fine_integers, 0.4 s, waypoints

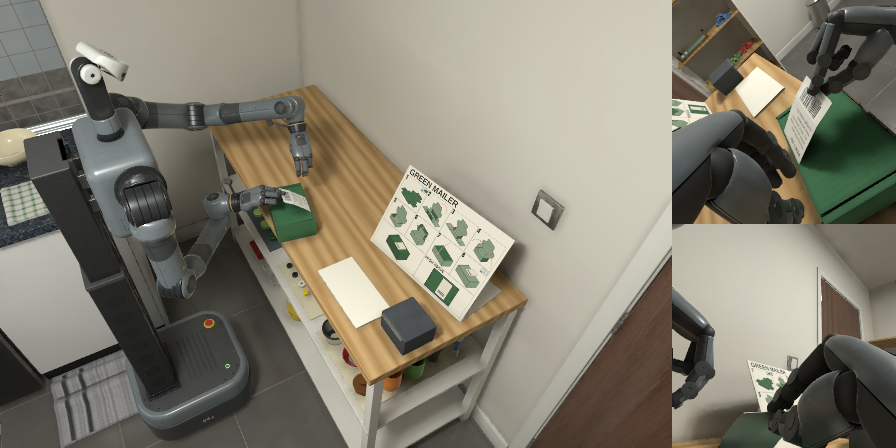R 485 -49 1001, 91 -17 -38, 21 -58 79, 0, tips 17 39 123, 24 50 125, 6 44 67, -13 42 60. L 595 33 1012, 1 5 -100, 17 98 5, 20, tips 17 -28 123, 25 -65 125, 6 -65 124, -13 -40 67. Base. Camera 48 -1223 2113, 34 62 -71, 87 -48 0
48484,-4944,100085,20012,8766,12148,0,1686,3914,12323,2375,5028,12488,560,4436,6717,-1340,4182,5971,59468,3305,101216,2727,31260,785,2034,1671,-2839,12330,2515,-6505,12454,560,-6541,12432,-1309,-4023,6713,0,0,0

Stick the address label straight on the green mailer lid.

47306,-4728,97515,20638,8921,11708,0,1868,4338,12204,2378,4656,12321,560,4428,6683,-1341,4180,5980,56511,-1406,99066,3366,31030,2415,2352,1675,-2724,12329,2507,-6620,12454,560,-6618,12431,-1311,-4071,6694,8,0,2
